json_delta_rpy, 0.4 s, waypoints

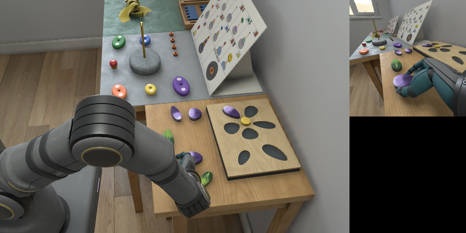R 365 192 28, -56 48 -67, 65 76 0, 22, tips 13 14 104, 13 62 105, 5 37 58. Base. Camera 355 -326 778, 3 68 -73, 100 -4 0

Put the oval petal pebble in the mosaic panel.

{"arm": {"position": {"x": 33.2, "y": -0.2, "z": 25.0}, "rotation": {"roll": 0.3, "pitch": 0.1, "yaw": -16.9}, "grip": 0.09, "thumb": {"thumb_x": 1.0, "thumb_y": 12.6, "thumb_z": -2.1}, "index": {"index_x": 1.4, "index_y": -12.0, "index_z": -2.3}, "middle": {"middle_x": 0.0, "middle_y": 0.0, "middle_z": -3.6}}}
